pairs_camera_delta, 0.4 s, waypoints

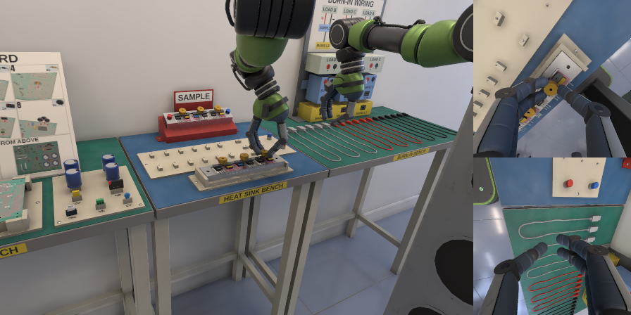R 282 -119 919, -20 70 69, -51 -67 53, 13, tips 0 -16 146, 12 15 147, -12 14 146. L 76 -21 824, -8 89 44, 89 26 -37, 13, tips 0 15 145, 12 -14 146, -12 -14 146. Base. Camera 392, 7 -90 -43

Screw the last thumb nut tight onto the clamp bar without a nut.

R: position x=+0 y=+0 z=+0 grip=+1 thumb thumb_x=+0 thumb_y=+0 thumb_z=+0 index index_x=+0 index_y=+0 index_z=-1 middle middle_x=+0 middle_y=+1 middle_z=+0 | L: position x=-1 y=+0 z=-2 rotation rx=-4.7 ry=+51.6 rz=+25.1 grip=-13 thumb thumb_x=+0 thumb_y=-4 thumb_z=-2 index index_x=+0 index_y=+3 index_z=-1 middle middle_x=+0 middle_y=+2 middle_z=-1 | base forward=+0 left=+0 turn_left=+0.0
